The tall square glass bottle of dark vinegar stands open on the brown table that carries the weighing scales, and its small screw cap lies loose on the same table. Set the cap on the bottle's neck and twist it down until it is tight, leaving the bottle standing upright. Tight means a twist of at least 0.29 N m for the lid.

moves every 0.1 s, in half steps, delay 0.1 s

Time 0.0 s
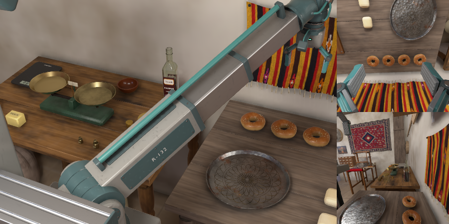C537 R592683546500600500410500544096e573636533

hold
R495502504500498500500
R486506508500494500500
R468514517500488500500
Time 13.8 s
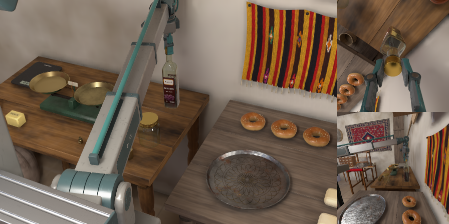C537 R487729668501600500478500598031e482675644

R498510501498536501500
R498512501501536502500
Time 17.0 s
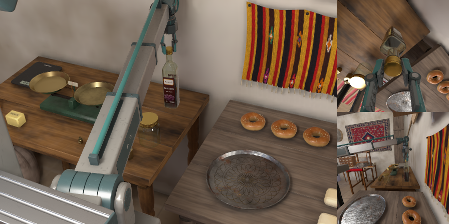C537 R487729668500600501594499534031e482676644

hold
hold
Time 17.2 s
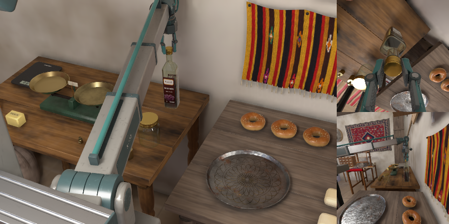C537 R487729668500600501595499531031e482676644

R499502503
R498502501498500501514
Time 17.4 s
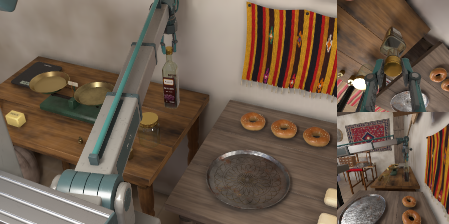C537 R487729668500600501595500530031e482676644

hold
hold
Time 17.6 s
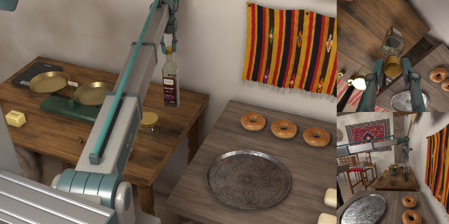C537 R487730669500600500595500530034e482675644

hold
R500498500500492500500
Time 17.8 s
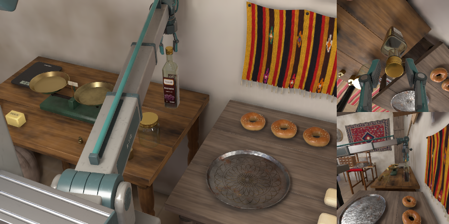C537 R486729668500600500595500530045e482676644

R501500502500456500500
R500500500500412500500
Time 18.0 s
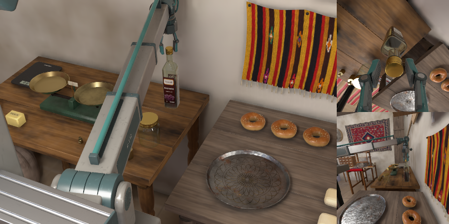C537 R486729668500600500594500533045e482675644

R500500500500378500500
R500502500500364500500
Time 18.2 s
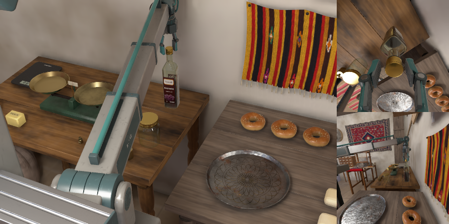C537 R487729668500600500576500565045e482675644

R500500500500360500500
R500500500500360500500
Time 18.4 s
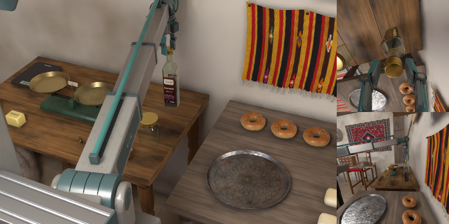C537 R487729668500600500545500590045e482675644

R500500500500360500500
R500502500500360500500
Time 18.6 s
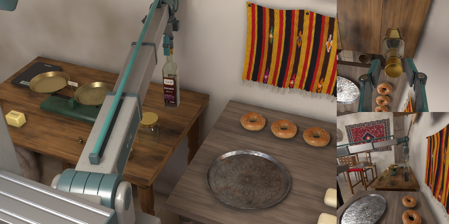C537 R487729668500600500505500600045e482675644

R500502500500360500500
R500500500500360500500
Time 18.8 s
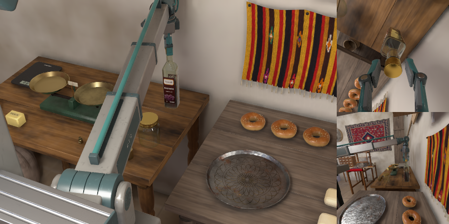C537 R487730668500600500465500594045e482675644

R500500500500360500500
R500500500500368500500
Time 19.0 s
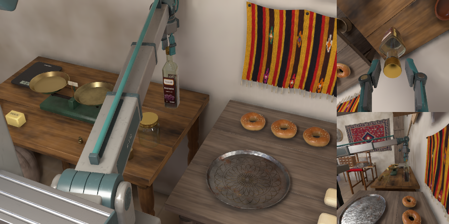C537 R487729668500600500431500573045e482675644

R500500500500406500500
R500500500500448500500
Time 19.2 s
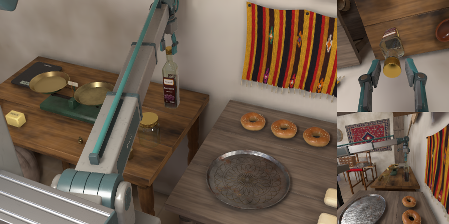C537 R487729668500600500411500545045e482675644

hold
R500500500500496500460
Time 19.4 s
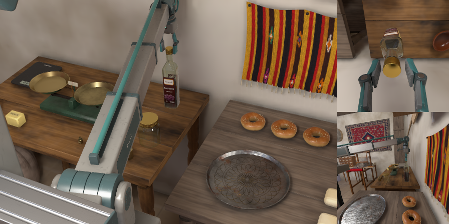C537 R487729668500600500408500538045e482675644

R500500500500500500460
R500500500500500500460
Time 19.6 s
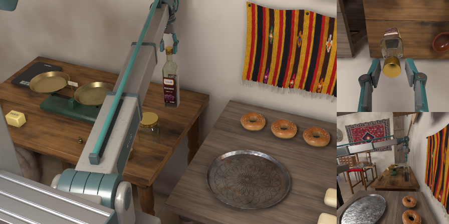C537 R487729668500600500407500538045e482675644

R500500500500500500460
R500502500500500500466
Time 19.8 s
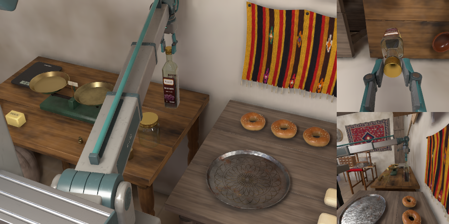C537 R487729668500600500407500538032e482675644

hold
hold
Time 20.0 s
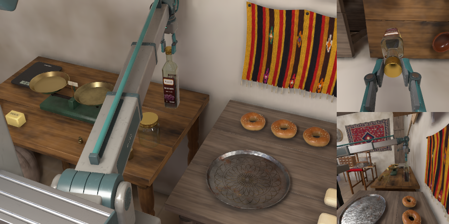C537 R487729668500600500407500538032e482675644

hold
hold
